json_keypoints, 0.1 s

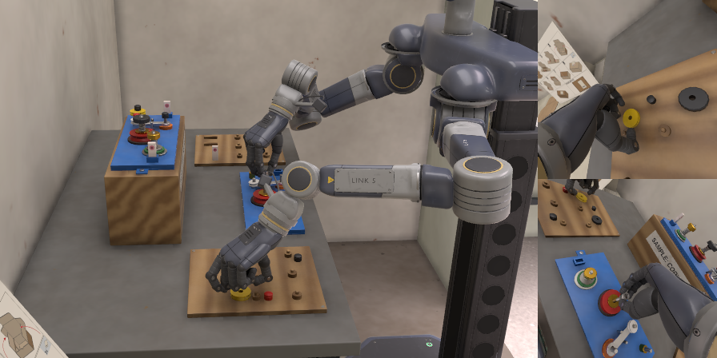R 460 16 77, 0 0 -100, 82 57 0, 7, tips 15 34 124, 24 57 125, 6 55 125, -10 43 56, -22 42 51. L 537 415 12, 0 1 -100, -94 -34 0, 31, tips 15 -15 107, 16 -79 107, 6 -44 74, -10 -40 66, -22 -39 59. Base. Camera 587 1461 693, -9 -91 -40, -100 9 2
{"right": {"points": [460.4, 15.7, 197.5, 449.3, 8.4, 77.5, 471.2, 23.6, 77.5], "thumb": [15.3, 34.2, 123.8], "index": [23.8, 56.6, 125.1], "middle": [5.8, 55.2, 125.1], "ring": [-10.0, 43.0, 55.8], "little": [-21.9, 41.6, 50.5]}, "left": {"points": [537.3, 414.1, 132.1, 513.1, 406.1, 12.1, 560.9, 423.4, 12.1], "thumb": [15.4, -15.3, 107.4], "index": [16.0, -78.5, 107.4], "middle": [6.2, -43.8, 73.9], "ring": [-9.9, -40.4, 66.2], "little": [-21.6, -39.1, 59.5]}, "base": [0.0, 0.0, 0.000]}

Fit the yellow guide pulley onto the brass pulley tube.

{"right": {"points": [460.6, 15.9, 179.9, 452.3, 10.6, 59.9, 468.8, 22.0, 59.9], "thumb": [15.7, 45.2, 120.2], "index": [22.3, 50.5, 123.2], "middle": [5.5, 49.6, 122.2], "ring": [-10.3, 42.4, 56.0], "little": [-21.5, 41.7, 50.5]}, "left": {"points": [537.5, 414.2, 119.0, 513.5, 406.3, -1.0, 561.0, 423.6, -0.9], "thumb": [15.8, -15.7, 107.7], "index": [16.1, -78.6, 107.3], "middle": [6.2, -43.8, 73.3], "ring": [-10.0, -39.8, 65.6], "little": [-21.4, -39.1, 59.5]}, "base": [0.0, 0.1, 0.000]}
